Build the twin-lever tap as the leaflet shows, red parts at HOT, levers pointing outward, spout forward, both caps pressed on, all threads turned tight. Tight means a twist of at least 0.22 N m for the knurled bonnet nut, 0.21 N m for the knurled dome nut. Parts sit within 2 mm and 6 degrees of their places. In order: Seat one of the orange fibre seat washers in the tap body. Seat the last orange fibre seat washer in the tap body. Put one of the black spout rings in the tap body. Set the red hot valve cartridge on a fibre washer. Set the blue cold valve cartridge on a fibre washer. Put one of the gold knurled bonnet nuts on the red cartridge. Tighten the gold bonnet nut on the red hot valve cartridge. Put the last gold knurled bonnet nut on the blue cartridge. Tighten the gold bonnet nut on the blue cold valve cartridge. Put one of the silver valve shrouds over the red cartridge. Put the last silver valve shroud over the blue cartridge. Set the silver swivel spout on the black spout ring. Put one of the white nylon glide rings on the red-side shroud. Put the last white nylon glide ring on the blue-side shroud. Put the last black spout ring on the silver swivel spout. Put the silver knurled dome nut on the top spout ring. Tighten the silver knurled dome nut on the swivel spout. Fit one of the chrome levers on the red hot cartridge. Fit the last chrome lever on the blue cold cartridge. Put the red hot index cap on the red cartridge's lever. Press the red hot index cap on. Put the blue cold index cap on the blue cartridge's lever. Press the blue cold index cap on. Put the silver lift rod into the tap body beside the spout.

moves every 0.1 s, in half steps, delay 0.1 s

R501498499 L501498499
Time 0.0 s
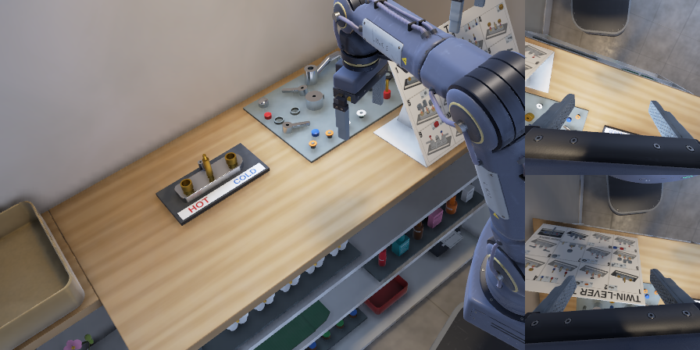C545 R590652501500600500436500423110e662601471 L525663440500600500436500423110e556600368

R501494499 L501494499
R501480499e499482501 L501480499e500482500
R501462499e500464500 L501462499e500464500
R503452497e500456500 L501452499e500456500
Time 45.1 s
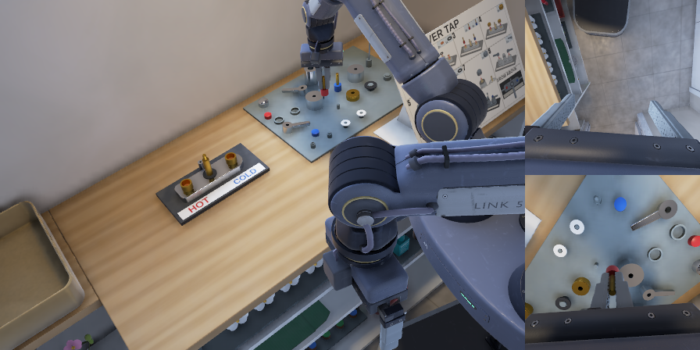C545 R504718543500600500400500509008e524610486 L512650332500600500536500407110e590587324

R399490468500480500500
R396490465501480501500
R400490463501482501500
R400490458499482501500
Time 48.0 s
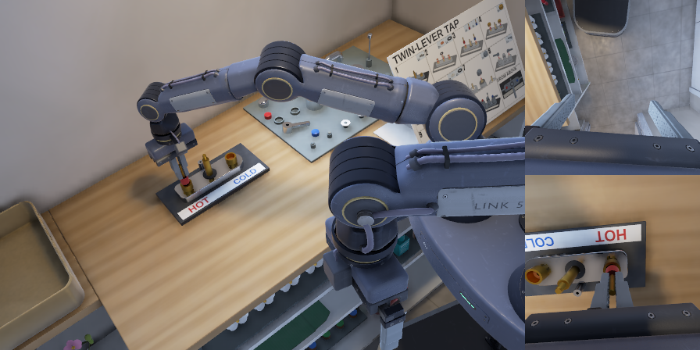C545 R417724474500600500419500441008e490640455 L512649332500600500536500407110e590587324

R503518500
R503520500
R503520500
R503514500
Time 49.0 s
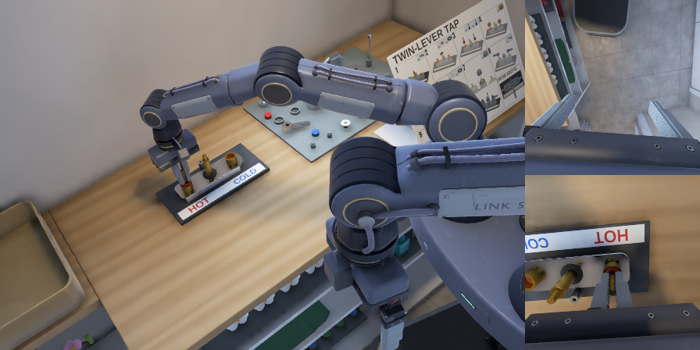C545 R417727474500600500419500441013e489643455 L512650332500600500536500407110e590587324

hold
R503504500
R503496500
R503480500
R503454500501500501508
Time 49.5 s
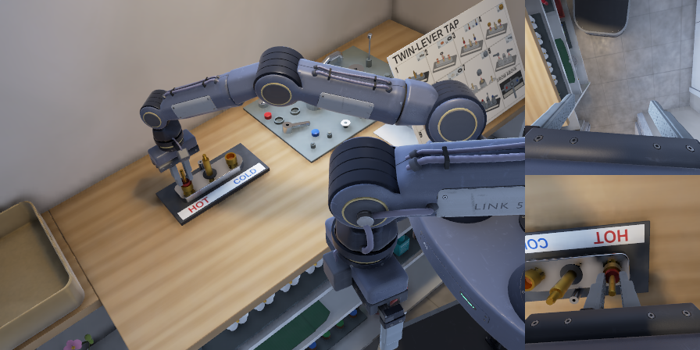C545 R417726474500600499419500441020e489642455 L512650332500600500536500407110e590587324

R504432498
R521426506e515450492
R551436518500502500500
R579452533
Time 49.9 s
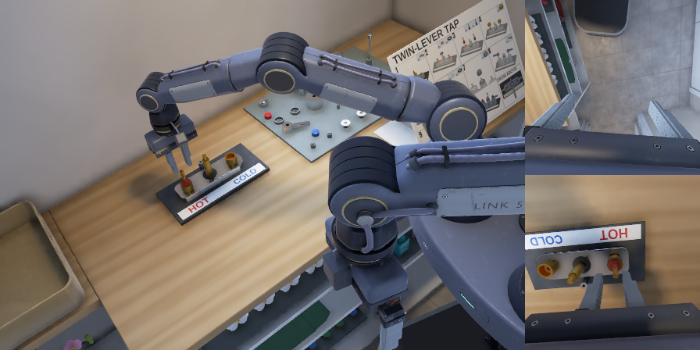C545 R424711477499600500419500442028e494630454 L512650332500600500536500407110e590587324

R589472543500502500500
R589486551
R589494557500502497500
R588496561500504497500
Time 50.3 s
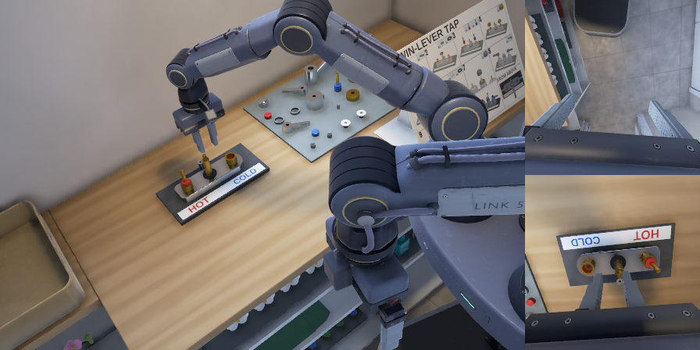C545 R441709487500600500418500443028e505614458 L512649332500600500535500407110e590587324

R587498563
R587498565500502500500
R583500564500502500500
R583502570
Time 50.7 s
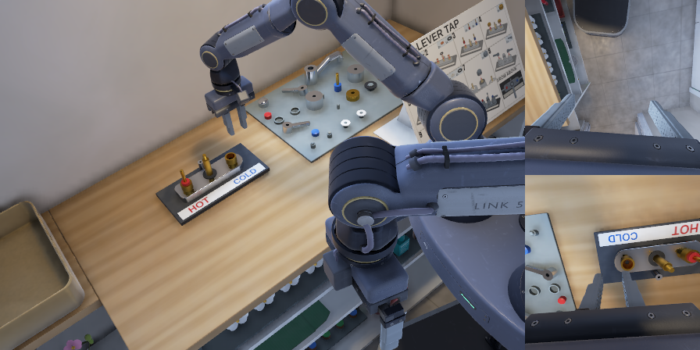C545 R459709501500600500417500444028e514607465 L512649332500600500536500407110e590587324

R580502567500502500500
R580502570500504500500
R577504570
R579506571500502500500
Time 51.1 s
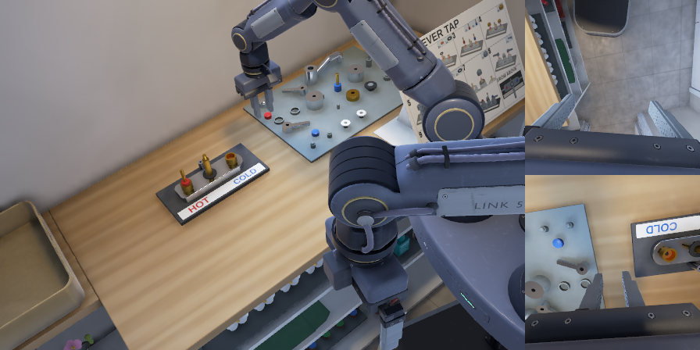C545 R478710518500600500416500446028e521604472 L512649332500600500536500407110e590587324

R577506570500502500500
R577504573
R576506574501504499500
R573506574
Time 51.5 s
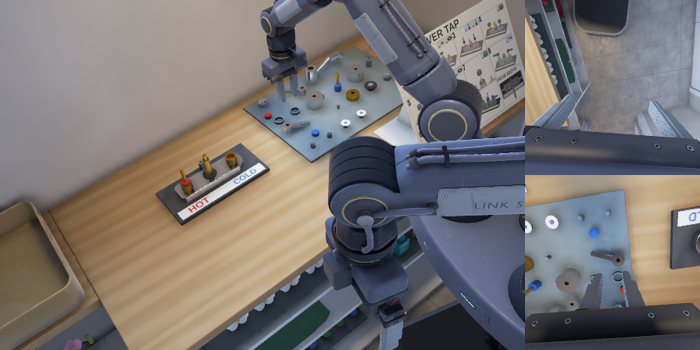C545 R492712532500600500415500447028e525605479 L512649332500600500536500407110e590587324

R573508574500502500500
R574510576500502500500
R572512576
R572512576501502501500
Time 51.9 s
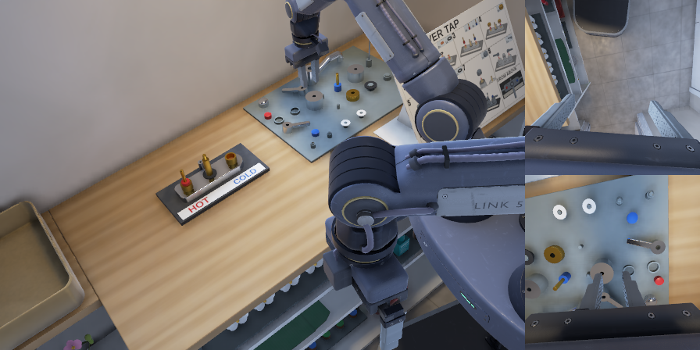C545 R507714548500600500414500448028e527610488 L512649332500600500536500407110e590587324

R569514576501504501500
R564516569
R556518561500502500500
R542520548
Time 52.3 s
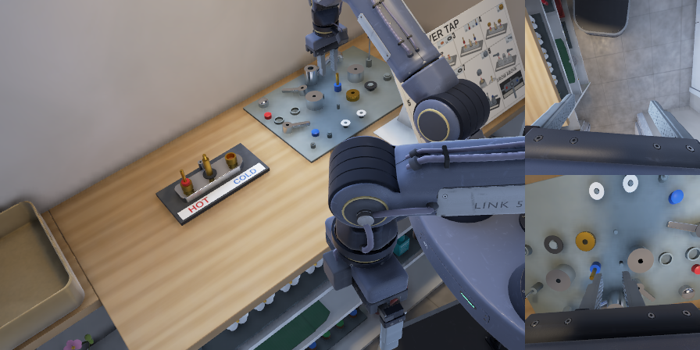C545 R520718563500600500413500450028e530617498 L512649332500600500536500407110e590587324

R529520530
R517516516
hold
hold
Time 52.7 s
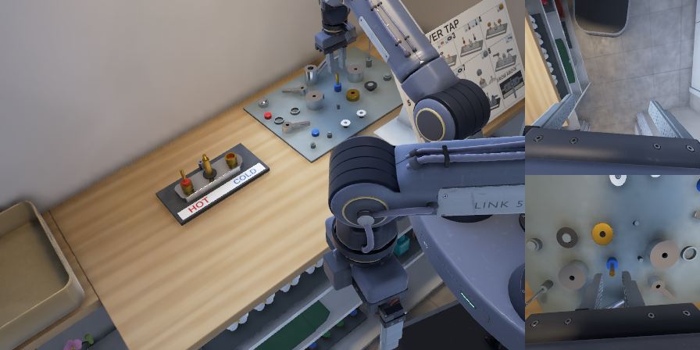C545 R524722568500600500413500450028e531621502 L512649332500600500536500407110e590587324

R501498499
R503498500
R503506500
R503520497
R503534497
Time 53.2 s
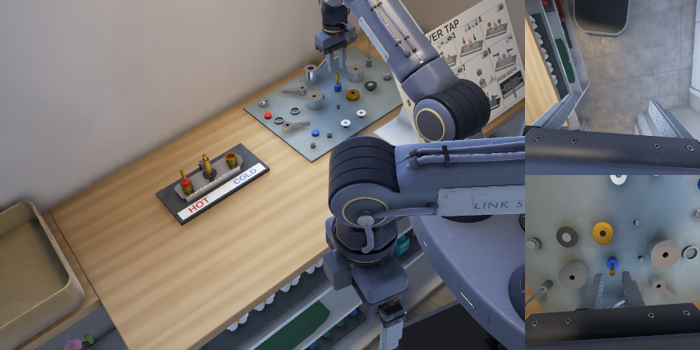C545 R524723568500600500413500450028e531622503 L512649332500600500536500407110e590587324

R503542497
R503540500
R503536500
R503522500
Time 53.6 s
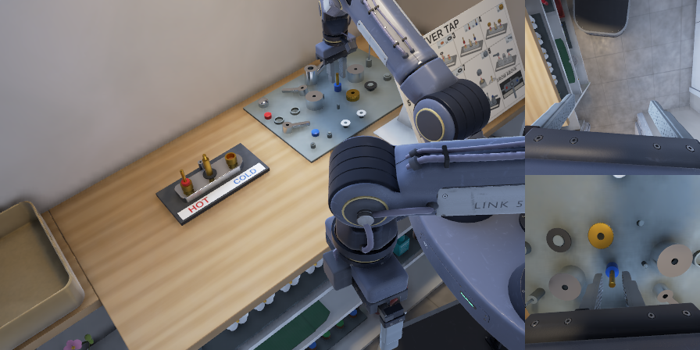C545 R524732568500600500413500450028e530627505 L512649332500600500536500407110e590587324

R503510497
R501500499
hold
R501498499500502500472
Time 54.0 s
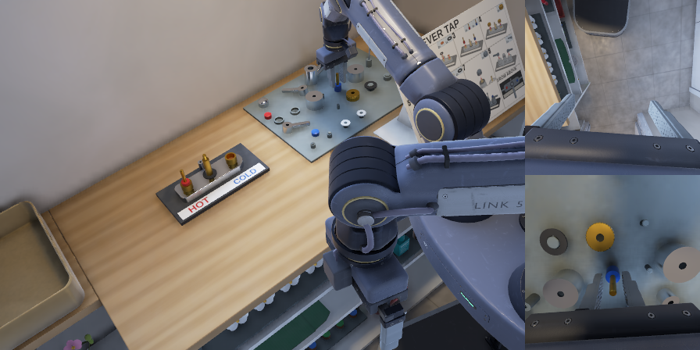C545 R524734568500600500413500450028e530628506 L512650332500600500536500407110e590587324

hold
hold
hold
hold
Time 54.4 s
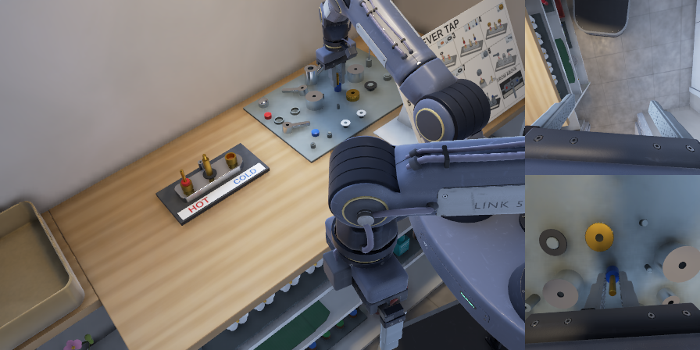C545 R524734568500600500413500451008e530628506 L512649332500600500536500407110e590587324

hold
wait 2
R501480499
R499462499
R483446495500498500500
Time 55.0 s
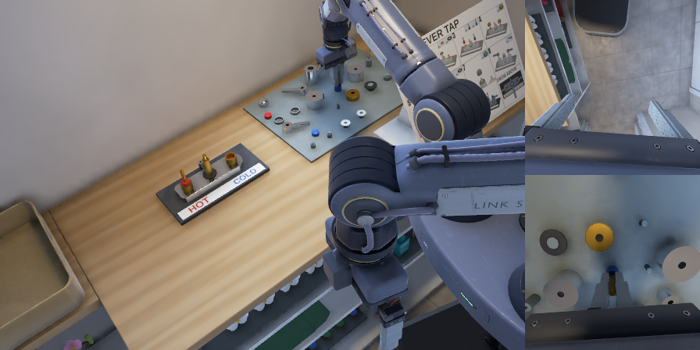C545 R524732568500600500413500451008e530626504 L512649332500600500536500407110e590587324

R463442487
R438450472500498500500
R421464458500496500500
R415476445
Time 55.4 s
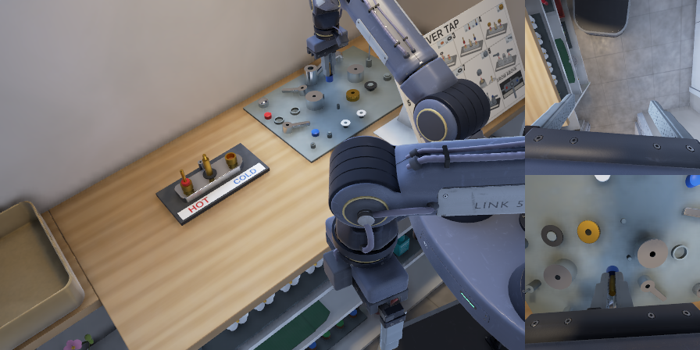C545 R514721564500600500414500450008e527620498 L512649332500600500536500407110e590587324

R413480437500496500500
R417484433e468484456
R422488432500498500500
R420490427499496501500
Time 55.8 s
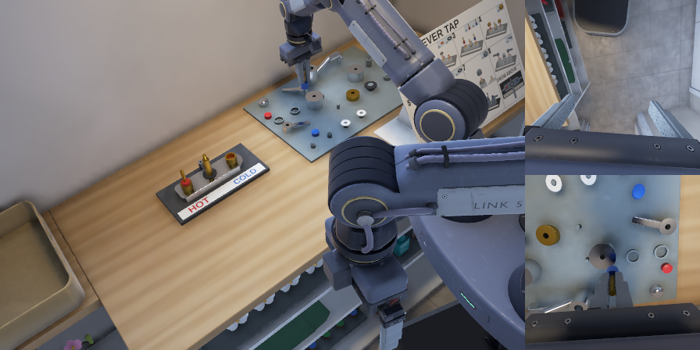C545 R495718551500600500415500448008e520616489 L512650332500600500536500407110e590587324

R423490424
R426492422500496500500
R427492420
R428494419500496500500
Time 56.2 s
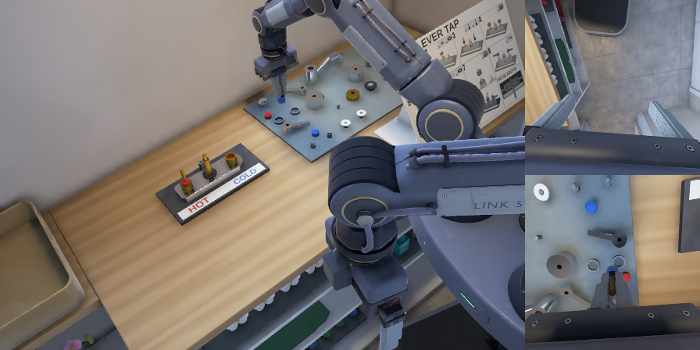C545 R478716534500600500416500445008e515614480 L512649332500600500536500407110e590587324

R430496417
R434498418499496501500
R432500414
R435502417501496501500
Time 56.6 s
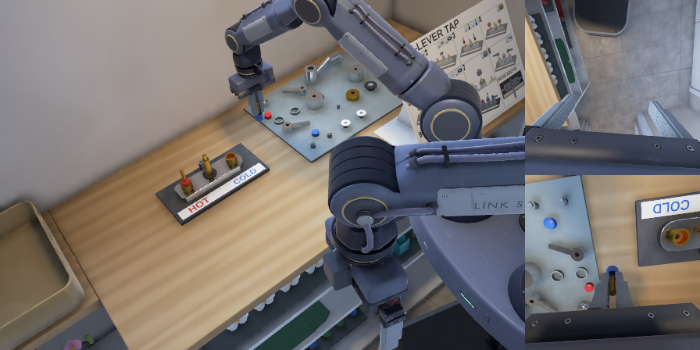C545 R462716517500600499418500443008e510614471 L512650332500600500536500407110e590587324

R440506418
R445510424500498500500
R456512433499498501500
R470516456499498501500
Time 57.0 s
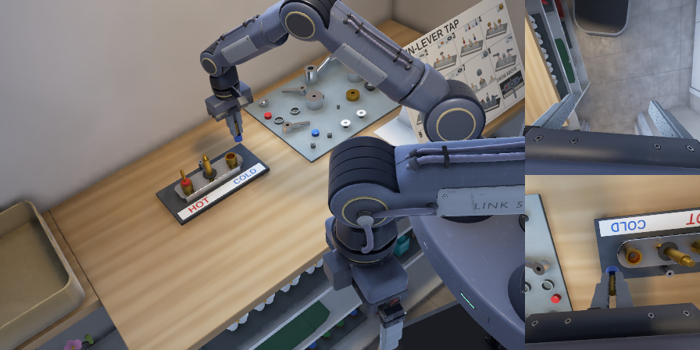C545 R449718500500600500419500442008e504617464 L512650332500600500536500407110e590587324

R484518471
R492510485
R498502496
hold
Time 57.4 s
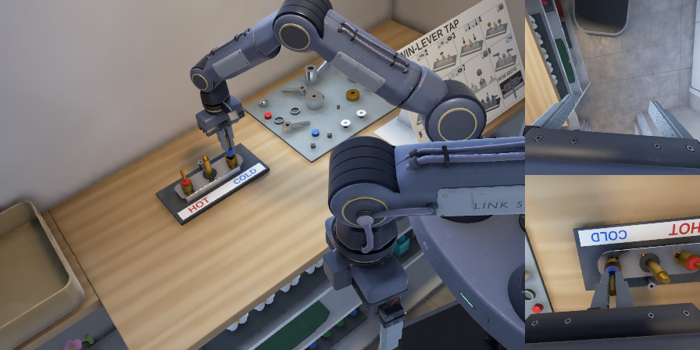C545 R446721494500600500419500441008e502619462 L512650332500600500536500407110e590587324

hold
R503506500
R503516500
R503522500
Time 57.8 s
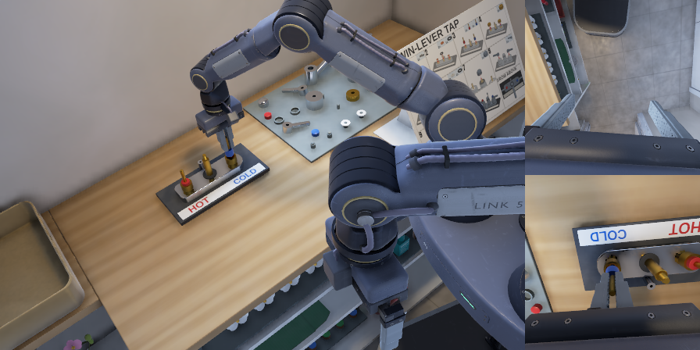C545 R446722495500600500419500441008e502620462 L512649332500600500536500407110e590587324

R503522500
R503520500
R503520500
R503516500
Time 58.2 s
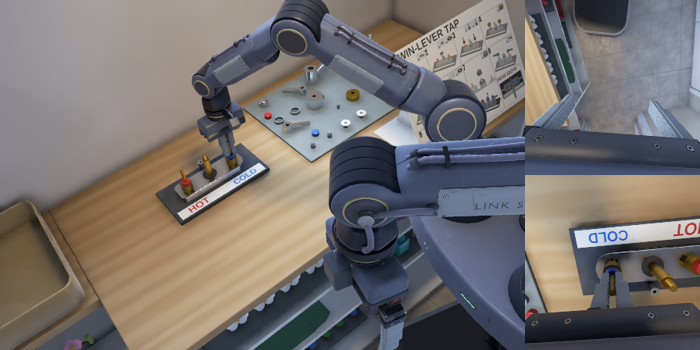C545 R446727495500600500419500441008e500622463 L512649332500600500536500407110e590587324

hold
hold
R503510500500500500512
hold
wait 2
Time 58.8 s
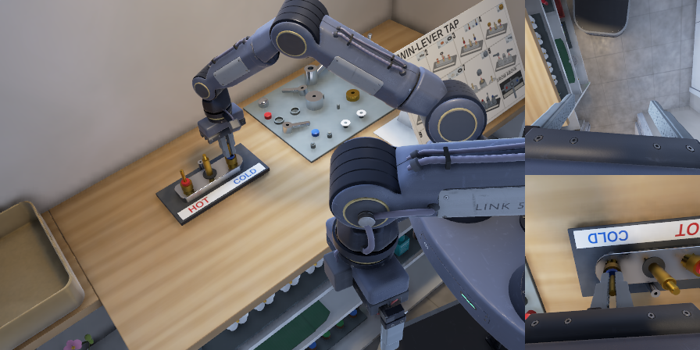C545 R446727495500600500419500441008e500622463 L512650332500600500536500407110e590587324

hold
hold
R503502500
R503488500
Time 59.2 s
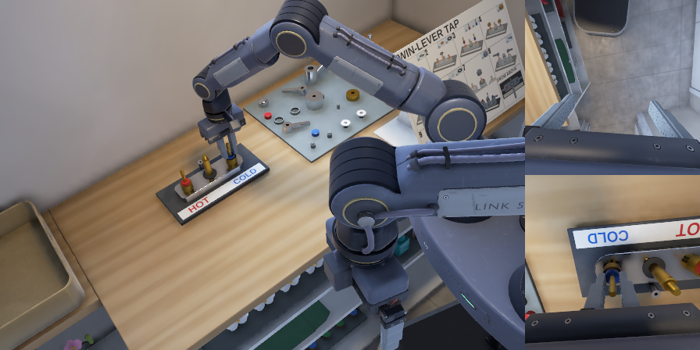C545 R446727495500600500419500441020e500622463 L512650332500600500536500407110e590587324

R503470500500500500535
R504442501
R506426505501498501500
R521432531500492500500
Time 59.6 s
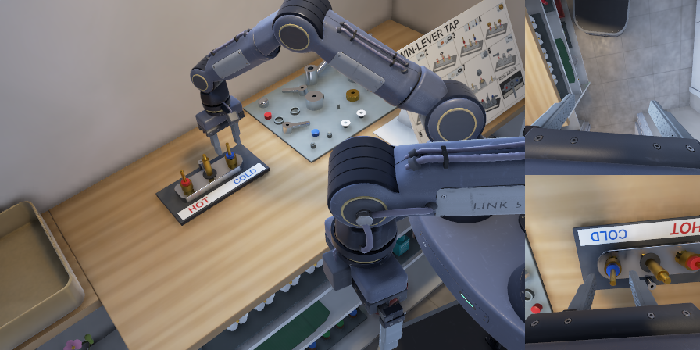C545 R446715496500600500420500440055e504616462 L512649332500600500536500407110e590587324

R541452558500486500500
R559474575500482500500
R572490576500480500500
R579502571500480500500
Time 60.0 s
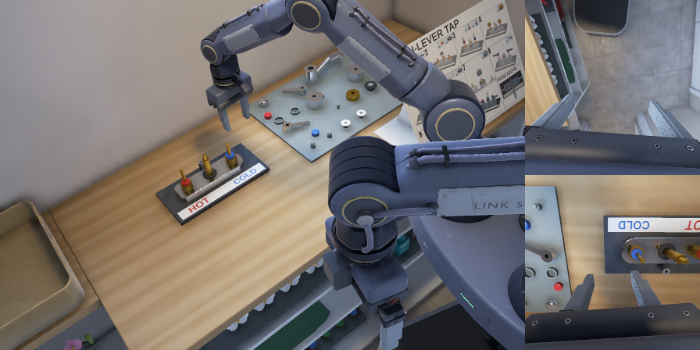C545 R457711510500600500428500431055e511611470 L512649332500600500536500407110e590587324

R583508570500482500500e526490530
R583510564501482499500e525492529
R587512563501482499500e529492533
R588512558500482500500
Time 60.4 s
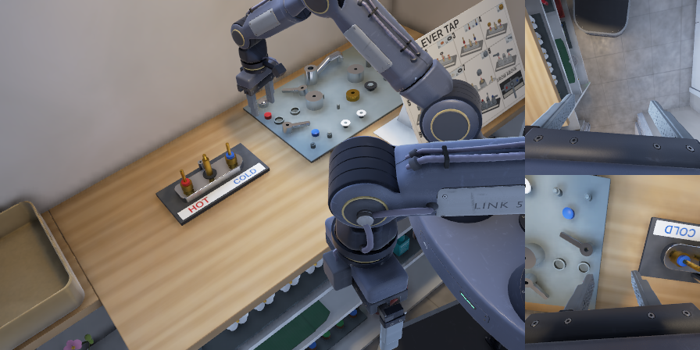C545 R477714526500600500439500421055e518609477 L512649332500600500536500407110e590587324

R589514557500482500500
R591516555500480500500
R589518551500480500500
R591518550500482500500
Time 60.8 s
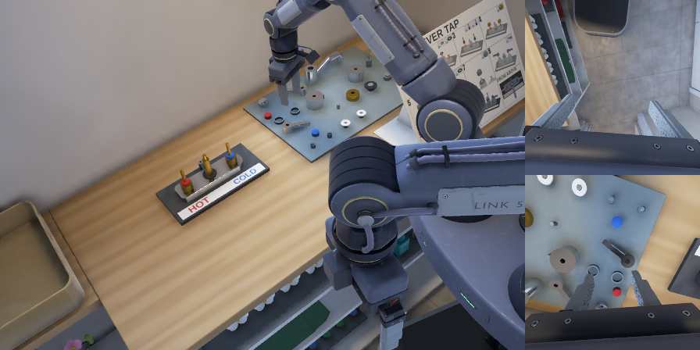C545 R496718538500600500452500413055e525609484 L512649332500600500536500407110e590587324

R593520550500482500500
R592520545500482500500
R593522547501482501500
R590524544501482501500
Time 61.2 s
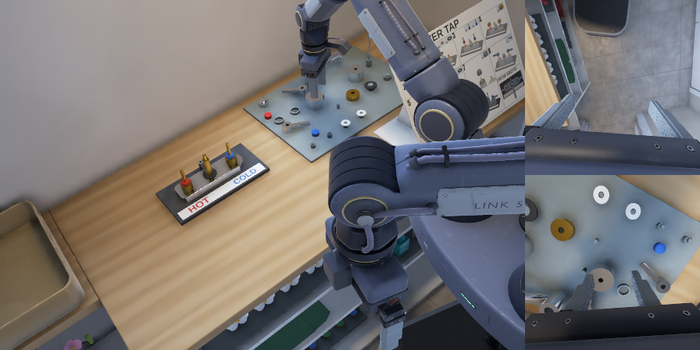C545 R516723548500600500464500407055e531610492 L512649332500600500536500407110e590587324

R590528541501482499500
R580528534501482499500
R569528529500486500500
R549526518500490500500
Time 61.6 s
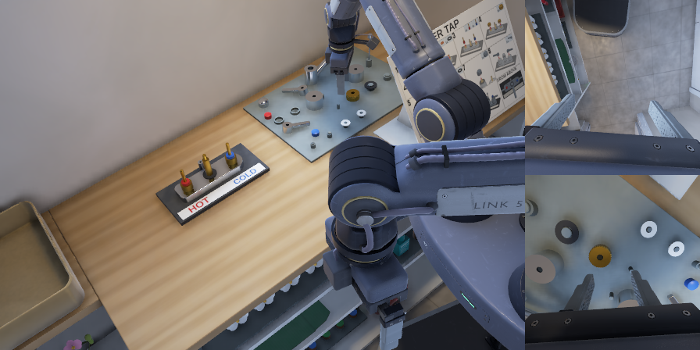C545 R532729555500600500475500403055e537614500 L512649332500600500536500407110e590587324

R531524510500492500500
R513514504
hold
hold
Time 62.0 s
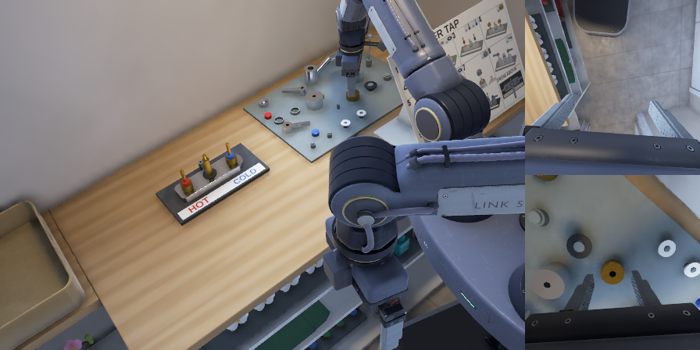C545 R534732556500600500477500403055e538617502 L512649332500600500536500407110e590587324

hold
R501512499
R501526499
R503532497
R503526497
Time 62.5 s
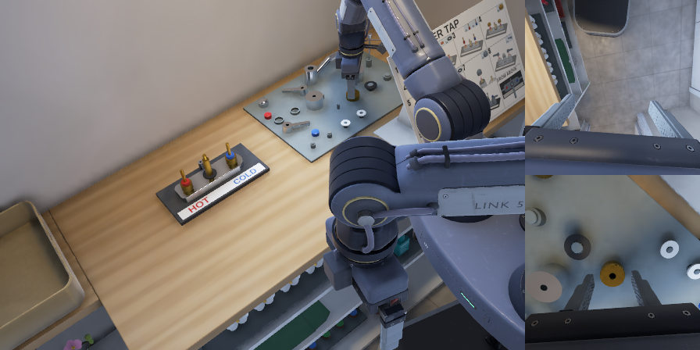C545 R534737556500600500477500403055e537620504 L512649332500600500536500407110e590587324

R501514499
hold
hold
R503498500500500500476
hold
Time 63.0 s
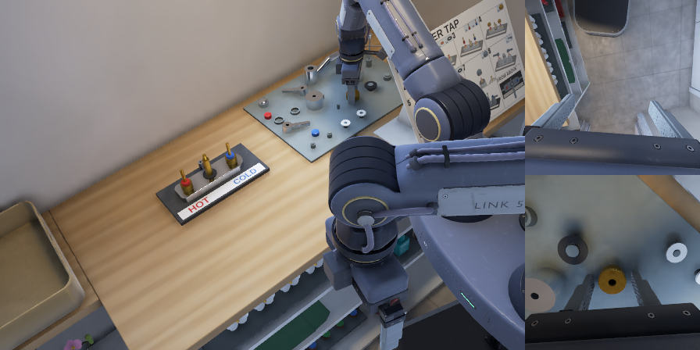C545 R534739556500600500477500403055e537621505 L512649332500600500536500407110e590587324

hold
hold
hold
hold
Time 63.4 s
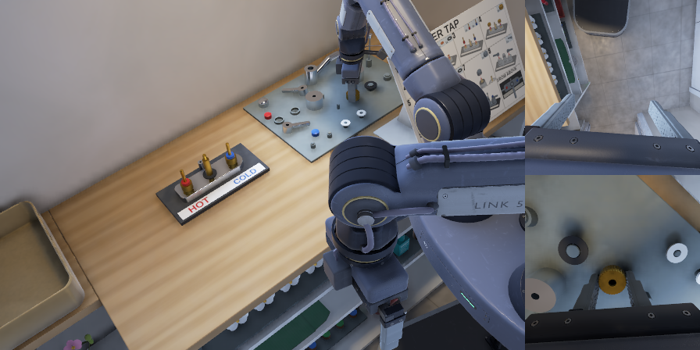C545 R534739556500600500477500403039e537621505 L512649332500600500536500407110e590587324

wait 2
R500482497501500501490
R497464494501498501500
R481450482500492500500
R458446469499486499500
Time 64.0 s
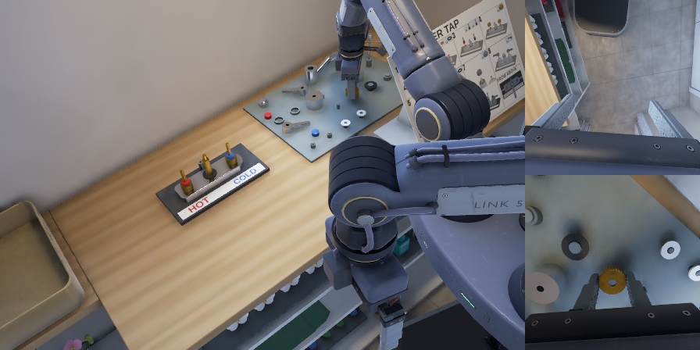C545 R531731554500600500481500402039e537616502 L512649332500600500536500407110e590587324

R439446457500482500500
R429448447500480500500
R423454444500480500500
R420458442500480500500
